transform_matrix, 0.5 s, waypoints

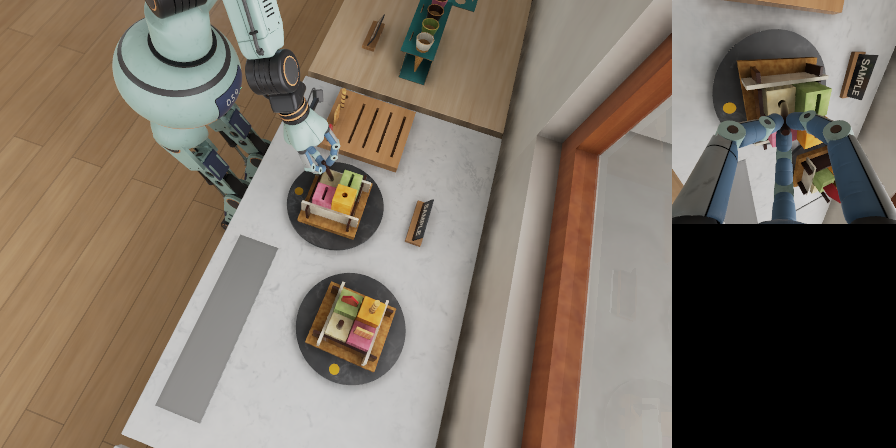R 411 -201 959, 42 0 -91, 80 -48 37, 6, tips 0 -9 146, 10 6 146, -10 6 146. Base. Camera 556 -676 1734, -8 40 -91, 94 34 7
matrix: 0.433 0.800 0.416 0.411 0.879 -0.476 -0.001 -0.201 0.198 0.366 -0.909 0.959; gripper: 0.006; thumb: 0.000 -0.009 0.146; index: 0.010 0.006 0.146; middle: -0.010 0.006 0.146
base: 0.000 0.000 0.000

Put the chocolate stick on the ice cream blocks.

matrix: 0.451 0.831 0.325 0.415 0.879 -0.477 0.002 -0.199 0.157 0.285 -0.946 0.952; gripper: 0.000; thumb: 0.000 -0.002 0.142; index: 0.000 0.000 0.140; middle: 0.000 0.001 0.140
